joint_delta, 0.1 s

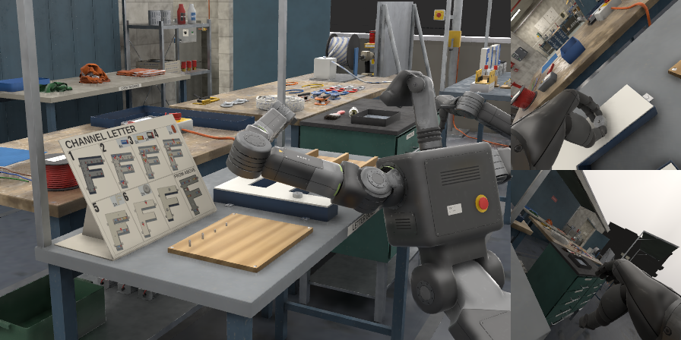R joints 71 87 -11 138 49 -86 60, 480 -396 161, 60 -23 -77, 72 -26 64, 86, tips 15 -4 124, 21 98 125, 4 97 125, -13 98 122, -27 94 107. L joints 150 64 -111 116 76 -86 73, 536 323 47, 4 2 -100, -91 -41 -4, 17, tips 20 -31 124, 24 -64 125, 6 -61 125, -10 -43 56, -22 -42 51. Torso joints 96. Base. Camera -1149 1290 566, 84 -49 -25, -50 -86 1

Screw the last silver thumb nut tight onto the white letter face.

R500499500500499499499501t500501500i500500500m500499500r500500500l499503498 L498504502498502510482485t494463482i497520492m500514493r500500500l500500500 B500500500
